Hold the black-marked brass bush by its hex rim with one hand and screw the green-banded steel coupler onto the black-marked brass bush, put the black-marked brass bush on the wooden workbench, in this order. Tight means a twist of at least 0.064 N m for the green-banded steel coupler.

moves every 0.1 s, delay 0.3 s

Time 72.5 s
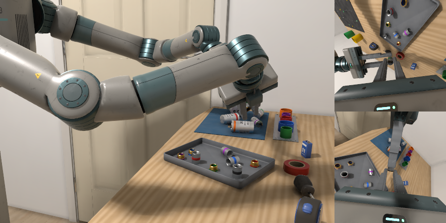C514 R559556464525564572591458505021e459533406 L556550467533564431524565572022e486525582

hold
R499498498
R497494491
R495489482
R493484472 L498501503503500501500
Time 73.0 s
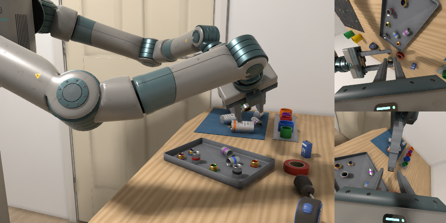C514 R559556464525564572591458505050e459533406 L556550467533564431524565572022e486525582

R491481466 L498503507505500502500
R491480464 L497506512508500504500
R490481466 L497510516511500505500
R491484472 L497512520514500507500
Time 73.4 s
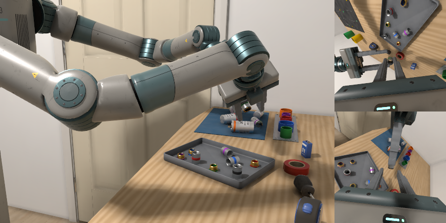C514 R558554459525564572591458505050e458532403 L556550467533565431524565572022e486525582

R493487478e500493492 L497513523516500508500
R495491487 L496516526518500509500
L496517528519500509500
L496519529520500510500
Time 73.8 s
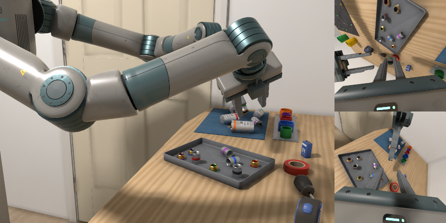C514 R555548448525564572591458505050e456529395 L556554472529573439521557579022e488521581

L496518529520500510500
L496519529521500510500
L496520529521500510500
L497523527520500510500
